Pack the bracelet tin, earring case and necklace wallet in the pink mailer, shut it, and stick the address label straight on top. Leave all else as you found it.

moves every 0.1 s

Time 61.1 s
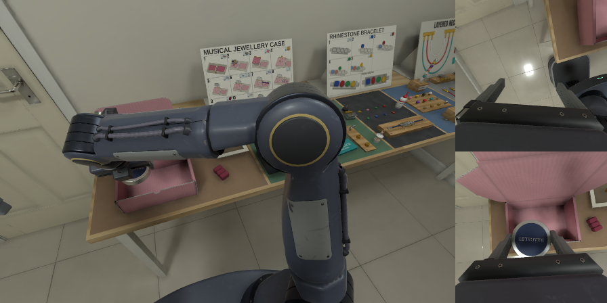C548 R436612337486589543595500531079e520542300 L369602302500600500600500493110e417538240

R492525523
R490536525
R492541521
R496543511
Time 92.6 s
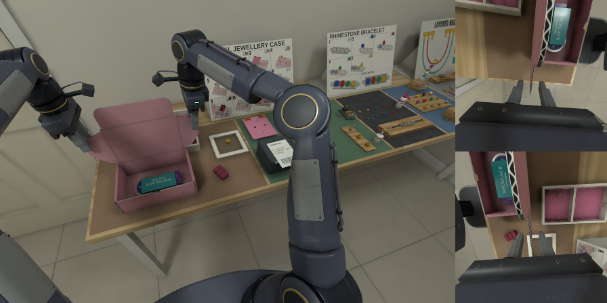C548 R472608379492600497468500595032e534560329 L399608355508600503532500405032e416548278

hold
R501499499
hold
hold
R501499499500500500468 L500499499500500500468
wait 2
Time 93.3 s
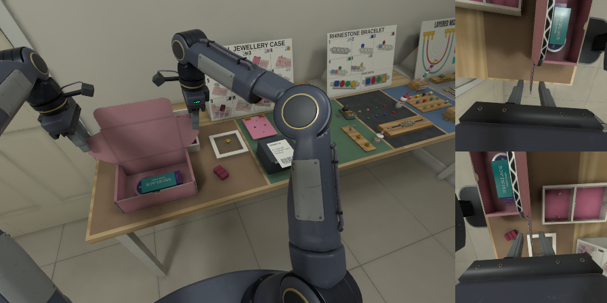C548 R472608379492600497468500595032e534560328 L398608355508600503532500405024e416548278

L501500499
hold
hold
hold
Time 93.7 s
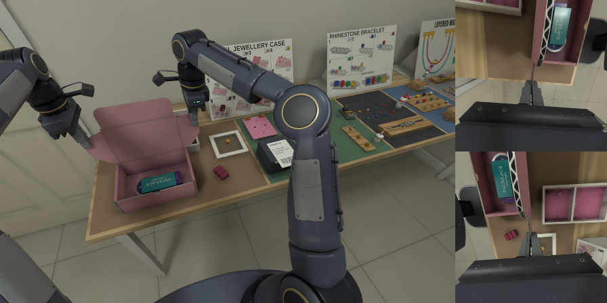C548 R472608379492600497468500595002e534560328 L398608355508600503532500405002e416548277

hold
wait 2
R501499495500508501500 L502499495500492500500
R502499492500516501500 L504499492500484500500
R502499490500521501500 L505499491500479500500
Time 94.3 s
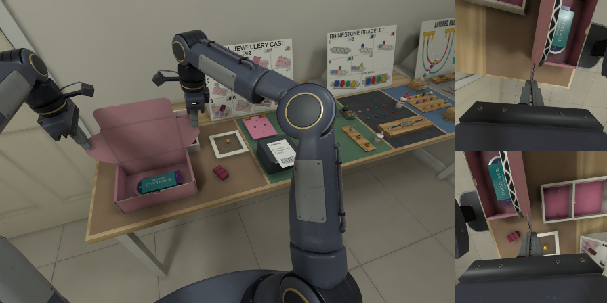C548 R472608378492600498480500598002e536558327 L399608353508600504542500409002e417546275

R501499489500522500500 L506499491500478500500
R500499488500525500500 L507499490500475500500
R499499486500528500500 L509499490499472500500
R497499485500532500500 L511499490499468500500
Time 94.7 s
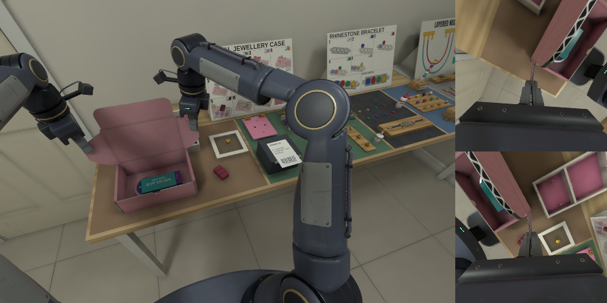C548 R472608373491600502515500599002e538553322 L401608350506600507571500430002e419543270

R495499485500534500500 L513499490499466500500
R493499485500537500500 L515499492500463500500e514493491
R491499485500540500500 L518499493500460500500
R488500485500542500500 L520499496500457500500
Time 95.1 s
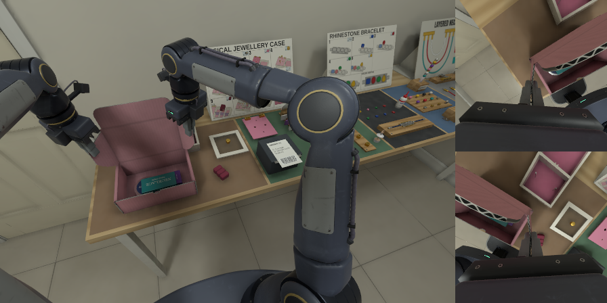C548 R470608367493600506564500577002e536549317 L407608346502600509597500477002e424539265

R487500486501541501500 L519500497501459500500
R489503484507536504500 L518503494507465501500
R494507482513527507500 L516507489515473502500
R499511481518517509500 L513510485519483504500
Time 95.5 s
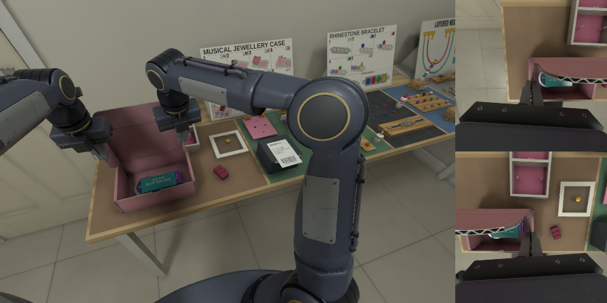C548 R465609361493598519593499536002e535544309 L414609344494598519596501527002e427536256

R502512483520509508500 L509512484520491505500
R503513485519504507500 L506513486519496505500
R504513487518501506500 L504513487518499505500
R504513489517500505500 L504513489516500505500
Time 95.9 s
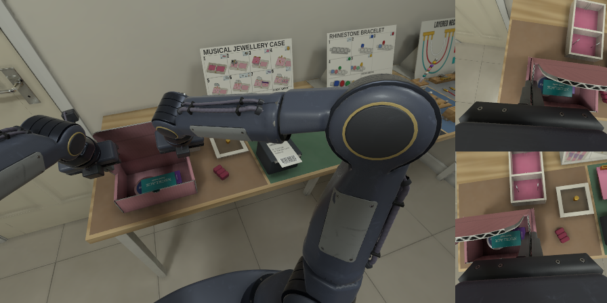C548 R466615355485588546596501529002e542538297 L417615339484588546594499535002e422536239

R504512490515500505500 L504512490515500505500
R503511492514501505500 L503511492513499504500
R503510493512501504500 L503510493512500504500
R502510494511500504500 L502510494511500504500
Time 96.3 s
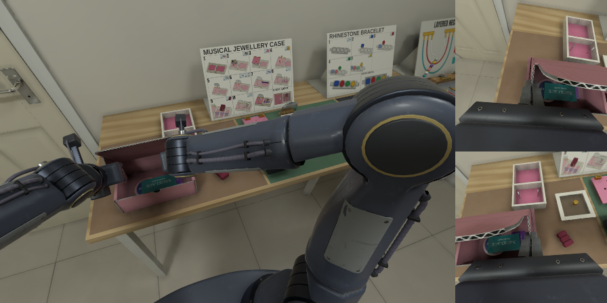C548 R467620352480575563596502529002e542536292 L418620336479575563594498534002e418538232

R502509495510500503500 L502508495509500503500
R501505497506500502500 L502505496506500501500
hold
hold
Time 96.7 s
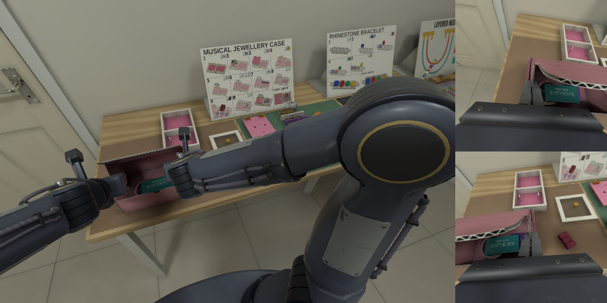C548 R467623351477568570596502529002e541536290 L419623335476568570594498534002e417538231

hold
R501499499500500500522 L501499500500500500500
hold
hold
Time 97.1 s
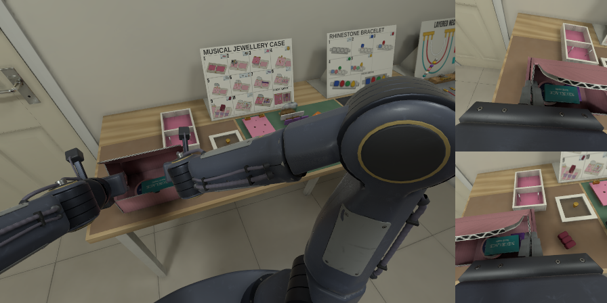C548 R468623351477568569596502529002e541536290 L419623335476568569594498534002e418538232

hold
hold
hold
hold
hold
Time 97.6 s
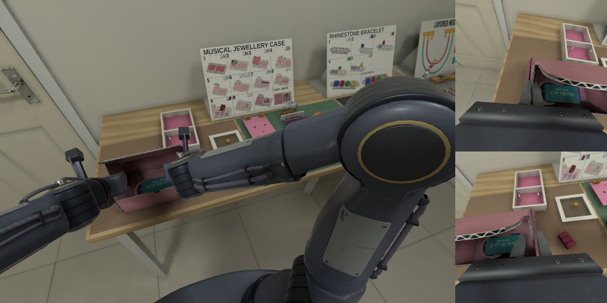C548 R468623351477568569596502529024e541536290 L419622335477568569594498534002e418538232

R504489488
R509478478499499500500
R515472479496490501500
R519474488493482501500
